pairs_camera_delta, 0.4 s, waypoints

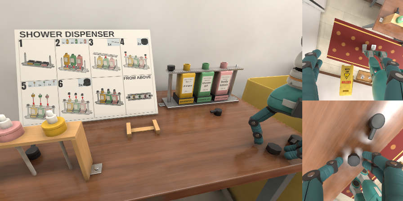R 292 104 327, 0 89 46, 78 29 -56, 40, tips 0 -29 146, 12 28 147, -12 28 147. L -445 -54 -88, 0 89 46, 89 -21 40, 126, tips 0 75 145, 12 -74 147, -12 -74 147. Base. Head -27 27. Camera 264, 0 -89 -45

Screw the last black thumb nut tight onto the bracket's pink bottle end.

R: position x=+0 y=+0 z=+0 rotation rx=-0.2 ry=-0.3 rz=+0.8 grip=-16 thumb thumb_x=+0 thumb_y=+9 thumb_z=+0 index index_x=+0 index_y=-9 index_z=+0 middle middle_x=+0 middle_y=-9 middle_z=+0 | L: position x=+0 y=+1 z=+0 rotation rx=+0.0 ry=+0.0 rz=+0.0 | base forward=+0 left=+0 turn_left=+0.0
